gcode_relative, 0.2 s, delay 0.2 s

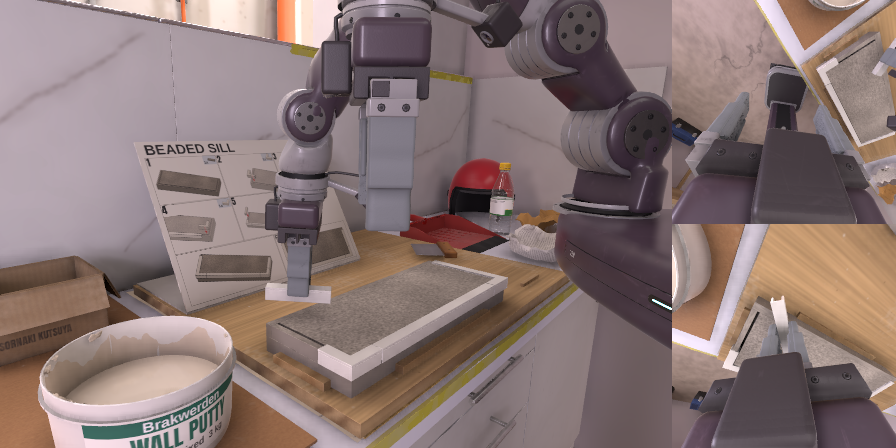R 489 -148 102, 4 -6 -100, -3 -100 6, 15. L 405 83 257, 0 0 -100, 0 -100 0, 94. Base. Camera 440 421 312, 0 -98 -22, -100 0 1

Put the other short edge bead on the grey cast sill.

T1 G91 G1 X-4.5 Y14.6 Z-0.6 A-1.0 B0.0 C-11.5 S0.0
